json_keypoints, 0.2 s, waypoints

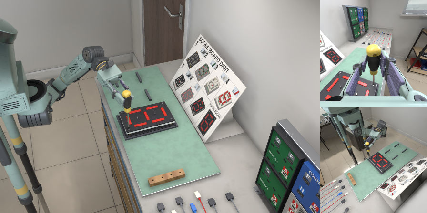R 567 -61 218, 28 -91 -32, -95 -30 0, 33. Base. Camera 333 -1082 1115, 26 69 -67, 94 -34 0
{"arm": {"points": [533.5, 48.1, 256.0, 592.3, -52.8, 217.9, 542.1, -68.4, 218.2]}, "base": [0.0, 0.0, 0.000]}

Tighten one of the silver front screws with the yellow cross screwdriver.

{"arm": {"points": [560.2, 51.8, 253.3, 591.6, -59.7, 215.1, 548.1, -63.3, 215.0]}, "base": [-0.1, 0.0, 0.000]}
